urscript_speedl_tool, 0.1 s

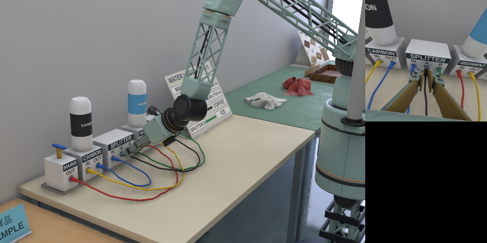R -182 677 1625, -64 64 43, 55 0 83, 12. Camera 748, 1 32 95, 100 -2 0

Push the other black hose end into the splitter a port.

speedl(in_tool([0.020, 0.005, 0.023, 0.00, 0.00, 0.00]), a=5)
rq_move(255)
